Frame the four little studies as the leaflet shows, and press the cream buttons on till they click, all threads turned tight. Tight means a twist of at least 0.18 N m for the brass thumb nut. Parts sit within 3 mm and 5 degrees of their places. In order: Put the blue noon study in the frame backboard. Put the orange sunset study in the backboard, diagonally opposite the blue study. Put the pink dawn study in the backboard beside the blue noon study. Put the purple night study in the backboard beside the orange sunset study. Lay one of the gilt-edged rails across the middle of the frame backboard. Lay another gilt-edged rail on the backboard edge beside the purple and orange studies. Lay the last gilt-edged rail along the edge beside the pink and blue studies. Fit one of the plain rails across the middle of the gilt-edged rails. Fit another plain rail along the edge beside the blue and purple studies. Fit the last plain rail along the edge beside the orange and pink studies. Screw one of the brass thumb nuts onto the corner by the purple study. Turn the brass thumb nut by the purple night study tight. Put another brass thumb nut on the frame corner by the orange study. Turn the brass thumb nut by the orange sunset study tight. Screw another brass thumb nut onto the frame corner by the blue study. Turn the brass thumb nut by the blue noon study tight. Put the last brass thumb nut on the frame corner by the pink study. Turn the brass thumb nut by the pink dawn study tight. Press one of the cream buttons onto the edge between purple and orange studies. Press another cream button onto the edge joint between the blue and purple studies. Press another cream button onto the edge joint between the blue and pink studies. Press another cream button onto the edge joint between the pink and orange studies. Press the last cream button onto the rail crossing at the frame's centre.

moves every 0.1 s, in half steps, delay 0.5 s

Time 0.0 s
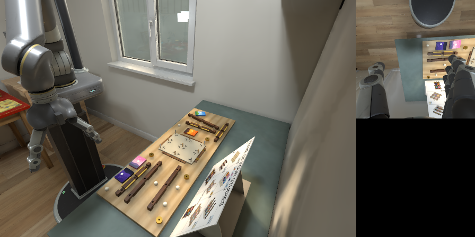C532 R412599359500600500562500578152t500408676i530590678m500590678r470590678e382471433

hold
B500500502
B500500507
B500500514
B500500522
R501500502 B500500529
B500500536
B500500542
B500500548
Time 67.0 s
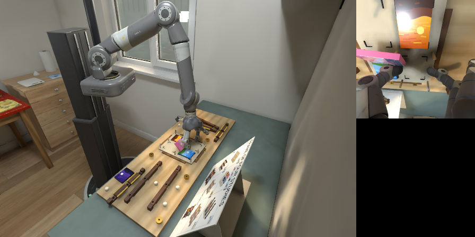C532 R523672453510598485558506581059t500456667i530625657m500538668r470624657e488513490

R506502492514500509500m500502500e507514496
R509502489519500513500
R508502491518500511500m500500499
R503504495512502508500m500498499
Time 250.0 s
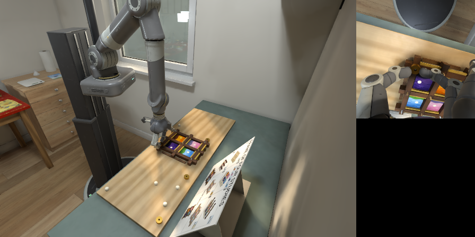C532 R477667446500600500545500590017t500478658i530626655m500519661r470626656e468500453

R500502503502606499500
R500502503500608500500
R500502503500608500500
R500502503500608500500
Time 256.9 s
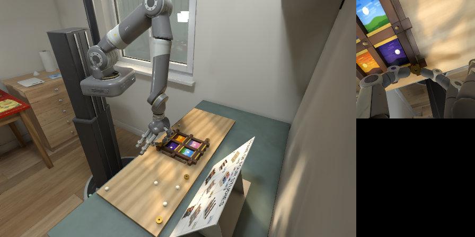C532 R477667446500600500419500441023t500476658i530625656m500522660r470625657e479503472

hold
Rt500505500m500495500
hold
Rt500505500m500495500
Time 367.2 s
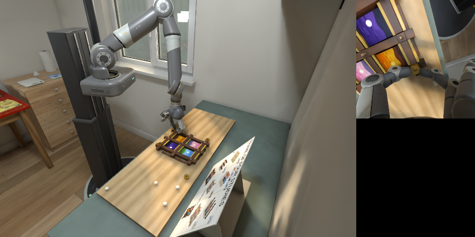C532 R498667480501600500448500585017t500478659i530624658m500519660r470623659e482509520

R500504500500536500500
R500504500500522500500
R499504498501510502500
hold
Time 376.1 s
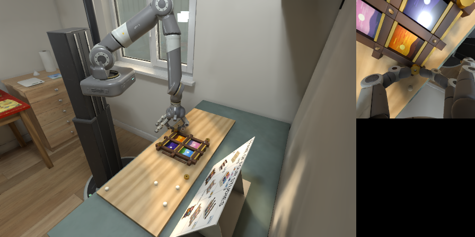C532 R498668480500600501401500510017t500478658i530616664m500519660r470623658e482505507

Rt500498500i500499501m500502500
Rt500497500i500499501m500502500
Ri500499501m500502501
Ri500499500
hold
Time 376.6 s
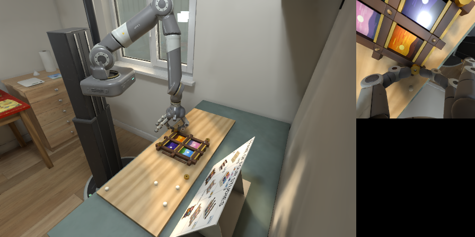C532 R498668480500600501401500511018t500478658i530617664m500519660r470623658e482505508

hold
R500488500t500497500i500502499m500505500
R500476500i500505496m500506500r500501500
R500462500500496500500i500507494m500504500
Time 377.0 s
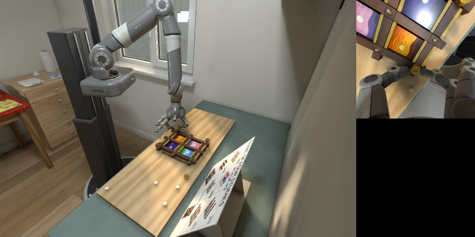C532 R498668480500600501401500512022t500476658i530616665m500521660r470623658e482506508

R504456499500488500500i500506495m500501500
R517468495500470500500i500505496m500499500
R527488492498450501500
R541500486498430501500
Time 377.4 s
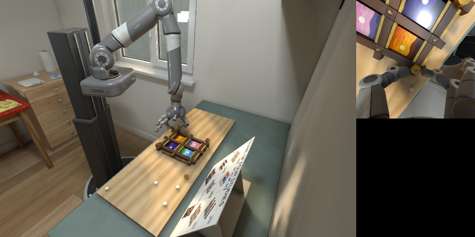C532 R499666480501600501401501512026t500474658i530617663m500523660r470623657e482505508

R548502485500414500500
R552500483500404500500
R554498482500402500500r500500499
R555500484500402500500
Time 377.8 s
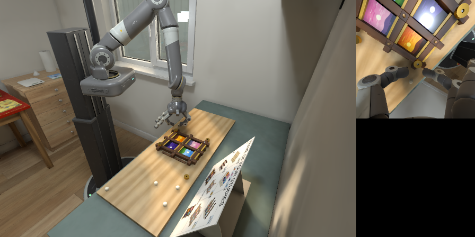C532 R501659479501600501400501495030t500473658i530624657m500526660r470624657e477499511

R554500482500402500500r500501499
R554500482500402500500r500503497
R554500482502402499500r500503497
R554500482502402499500r500505496
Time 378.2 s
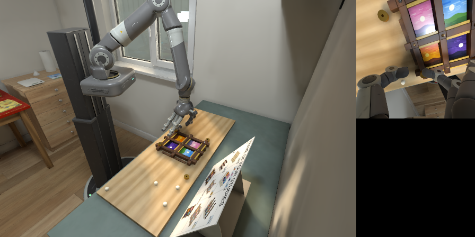C532 R511659476500600500425500434030t500472658i530625657m500525660r470624657e479501506

R554500482500402500500
R555500484500400500500
R553502485502402499500r500503497
R551508482502406499500
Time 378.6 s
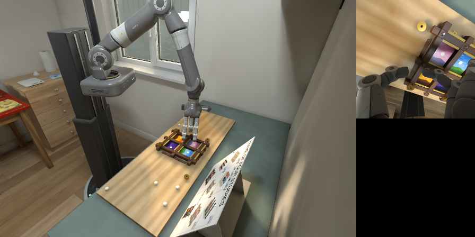C532 R523659472499600500492500400030t500472658i530624657m500525660r470621660e482503498

R548512482500410500500
R540514488500426500500r500503497
R530514492500446497500
R516514494500466497500
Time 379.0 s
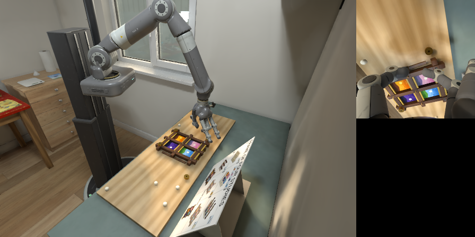C532 R536659469499600500563500422030t500472658i530624657m500525660r470624658e484507488

R507510496500484500500
R503508500500496500500
hold
hold
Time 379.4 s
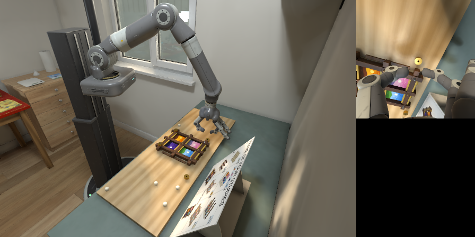C532 R545662465499600500597501474030t500472658i530624657m500525660r470622659e487513478

hold
hold
hold
hold
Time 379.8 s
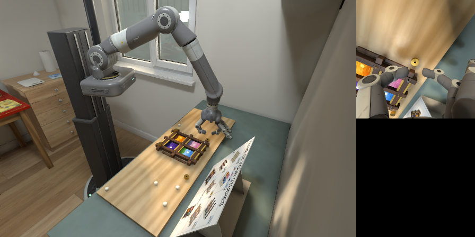C532 R547664465500600500599500485030t500472658i530624657m500525660r470622659e488516476

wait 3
R498504501
R498510501
R497522500
R500534500
R500540500
R500538500
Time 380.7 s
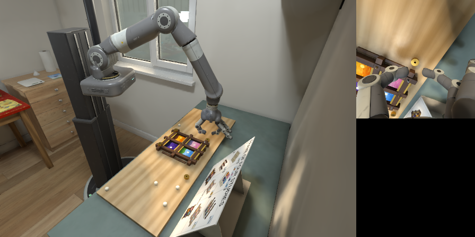C532 R547664465500600500599500485030t500472658i530624657m500525660r470622659e488516476

R497526500
R500514500
R500506500
hold
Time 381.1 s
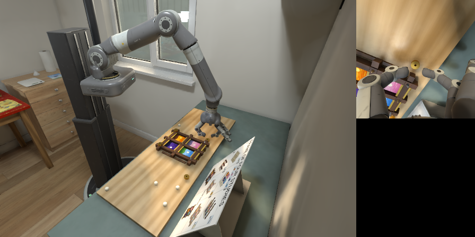C532 R547670465500600500599500485030t500472658i530624657m500525660r470622659e490519476

hold
hold
Rt500505500m500495500r500502498
hold
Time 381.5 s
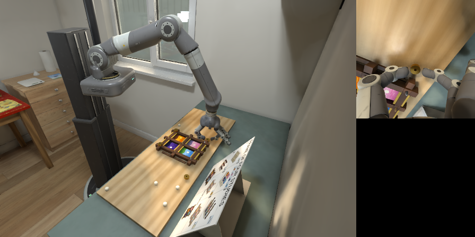C532 R547675465500600500599500485030t500472658i530624657m500525660r470622659e492524475

Rm500495500
Rt500503500m500495500r500503497
Rt500503500m500495500
Rt500499500m500499500
Rt500504497i500498501m500491495r500502498
Rt500510494i500495504m500482490r500499501
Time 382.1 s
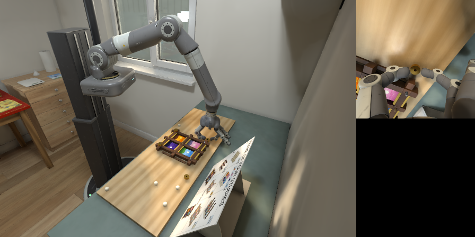C532 R547675465500600500599500485023t500475658i530624657m500522660r470622660e492524475

Rt500515491i500493506m500476485r500495504
Ri500492506r500493506
Rt500517491i500492506m500475485r500492506
Ri500492506r500493505
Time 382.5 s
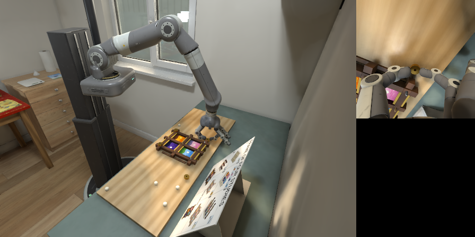C532 R547675465500600500599500485019t500477658i530624657m500519661r470621660e492524475

Ri500492505
Rt500517490i500492505r500499501
Ri500492505
R500498500i500492505
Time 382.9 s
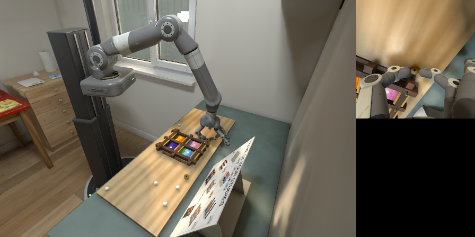C532 R547675465500600500599500485018t500477658i530617663m500518660r470616664e492524475

R500494500i500492504
R500478500
R500458500
R500444500i500497501
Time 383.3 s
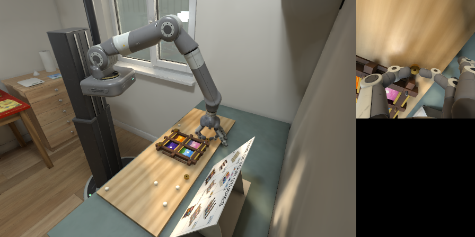C532 R547675465500600500599500485018t500477659i530607670m500518660r470607671e492524475

R499438498500498500500
R498446494500490500500
R491464487501478502500
R482482473501460502500
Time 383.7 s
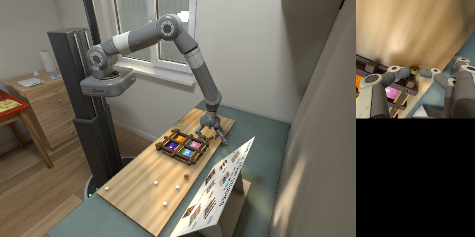C532 R547673465500600500599500485018t500477659i530598675m500518660r470608670e491522475

R474494459500438500500
R468498448500420500500
R463500442500410500500
R460500439500404500500
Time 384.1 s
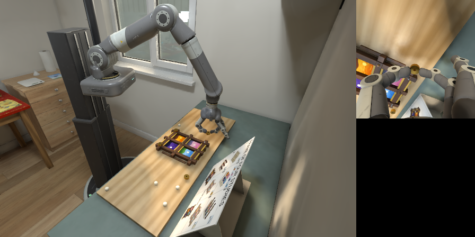C532 R547660464501600500599499488018t500477659i530595676m500518660r470608670e487513476

R460500439500402500500
R460500439500402503500
R461502438498402501500
R461504438500402500500
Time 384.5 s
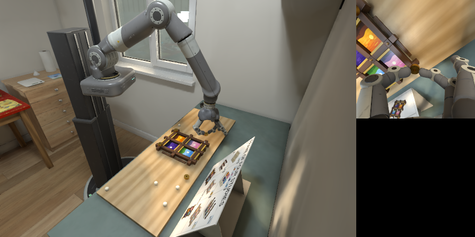C532 R541658456500600500595500532018t500477659i530595676m500518660r470608670e482510466

R459506438500402500500m500476486
R460508439500404500500
R463510442500406500500
R466512450500416500500
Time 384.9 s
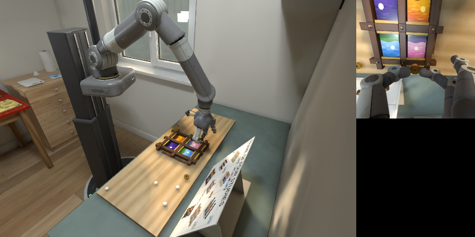C532 R533658443500600500547500588018t500477659i530595676m500518660r470608670e474509450

R471510459500434500500
R483506472500454500500
R491502487500476500500
R496500495500490500500
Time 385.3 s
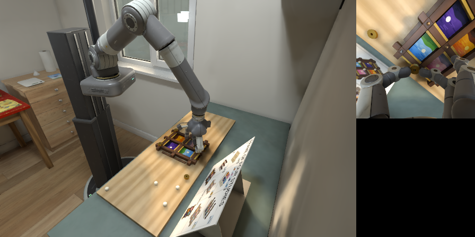C532 R524659429500600500474500597018t500477659i530595676m500518660r470608670e464511435

hold
hold
hold
R500500500t500517489i500513493r500506495
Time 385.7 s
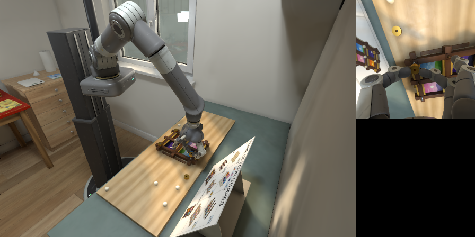C532 R518661420500600500430500571018t500477659i530595676m500518660r470608670e457515426

Ri500515492r500507495
Ri500515492r500509493
Ri500514490r500510492
Ri500514490r500508493
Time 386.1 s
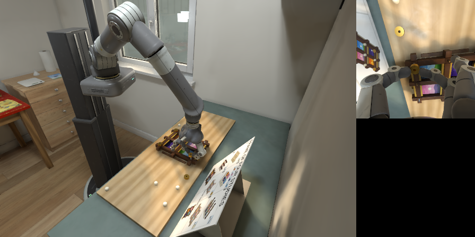C532 R517661419500600500426500568018t500477659i530595676m500518660r470608670e456515425

Ri500513490r500509492
Ri500509493
hold
hold
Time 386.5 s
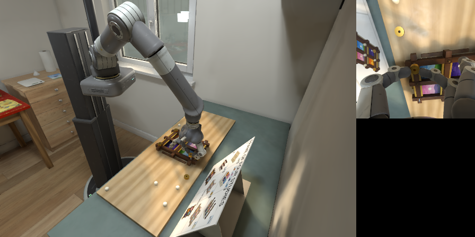C532 R517661419500600500426500568018t500477659i530611668m500518660r470616664e456515425

R503502500
R504508502
R501514502
R500518500
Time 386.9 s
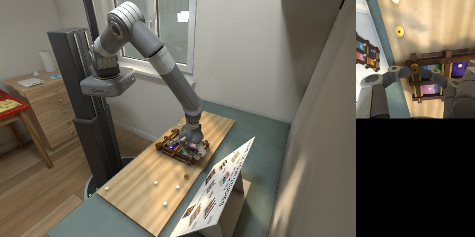C532 R517661419500600500427500568018t500477659i530625657m500518660r470626656e456515425

R500516500
R501510502
hold
hold
